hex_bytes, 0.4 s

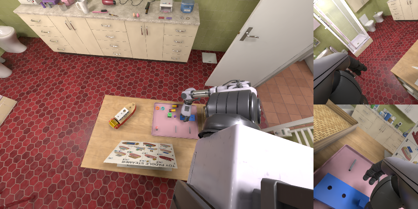R 249 915 315, 0 100 -2, -15 -2 -99, 71, tips 15 4 124, 24 90 125, 5 90 126, -11 40 66, -27 38 59. L -181 282 -306, 0 100 0, 93 0 -35, 96, tips 15 12 123, 26 -105 124, 5 -106 125, -16 -106 122, -40 -102 103. Base. Head -69 65. Camera 980, 0 91 42, 100 0 0

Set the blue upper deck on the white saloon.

8AA7E98748287EA763416800800800800800800800800800800800800800800800800800800800800800000800800800800800800800800800800800800800800800800800800800800
